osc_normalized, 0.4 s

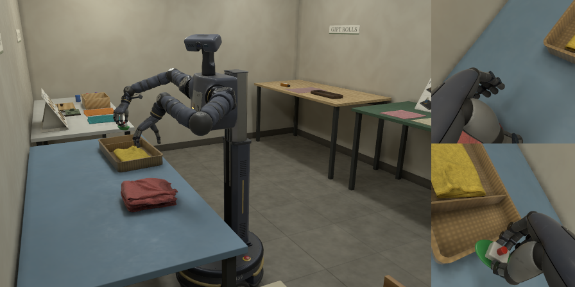R 400 -585 130, 0 -1 -100, 76 66 -1, 22, tips 15 27 124, 22 63 126, 4 64 125, -12 57 122, -28 59 109. L 420 127 201, -9 3 -100, -95 30 10, 80, tips 15 1 124, 21 -95 125, 4 -94 125, -12 -95 121, -28 -95 106. Base. Camera 836 1815 724, -39 -87 -30, -91 42 -1

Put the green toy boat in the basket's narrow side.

[0.165, 0.366, 0.009, 0.001, -0.004, 0.000, 0.86, 0.000, 0.000, 0.000, 0.000, 0.000, 0.000, 0.000, 0.000, 0.000, 0.000, 0.000, 0.000, 0.000, 0.000, 0.000, 0.000, 0.000, 0.000, 0.000, 0.000, 0.000, -0.67, 0.000, 0.000, 0.000, 0.000, 0.000, 0.000, 0.000, 0.000, 0.000, 0.000, 0.000, 0.000, 0.000, 0.000, 0.000, 0.000, 0.000, 0.000]
